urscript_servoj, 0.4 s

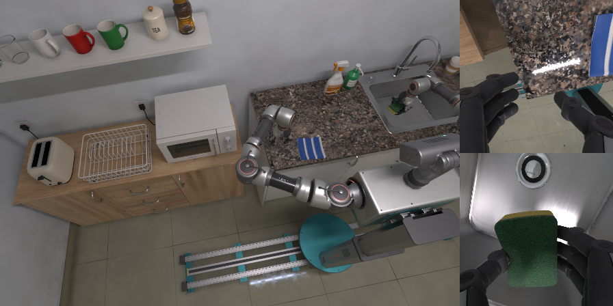R joints 82 53 -101 52 -87 66 -24, 659 -533 913, 11 -7 -99, -91 -41 -8, 48, tips 0 -37 145, 23 29 146, 0 29 147, -23 28 147. L joints 89 64 -86 104 -90 92 -69, 493 343 1065, 1 0 -100, -34 -94 0, 45, tips 0 32 145, 23 -31 146, 0 -31 146, -23 -31 146. Torso joints 768. Base. Camera -165 688 2270, 47 -4 -88, -19 -98 -5
servoj([1.4241, 0.9211, -1.7680, 0.8989, -1.5168, 1.1542, -0.4249]) # right
rq_move(158) # right
set_thumb([0.000, -0.037, 0.145]) # right
set_index([0.023, 0.029, 0.146]) # right
set_middle([0.000, 0.029, 0.147]) # right
set_ring([-0.023, 0.028, 0.147]) # right
servoj([1.5503, 1.1177, -1.5071, 1.8227, -1.5727, 1.6130, -1.2123]) # left
rq_move(163) # left
set_thumb([0.000, 0.032, 0.145]) # left
set_index([0.023, -0.031, 0.146]) # left
set_middle([0.000, -0.031, 0.146]) # left
set_ring([-0.023, -0.031, 0.146]) # left
set_torso([0.768])
set_base([0.000, 0.000, 0.0000])

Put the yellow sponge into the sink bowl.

servoj([1.2161, 0.7786, -1.7252, 0.6258, -1.4467, 1.0015, -0.5625]) # right
rq_move(188) # right
set_thumb([0.000, -0.032, 0.145]) # right
set_index([0.023, 0.027, 0.147]) # right
set_middle([0.000, 0.027, 0.147]) # right
set_ring([-0.023, 0.026, 0.147]) # right
servoj([1.5498, 1.1173, -1.5072, 1.8215, -1.5723, 1.6126, -1.2131]) # left
set_middle([0.000, -0.030, 0.146]) # left
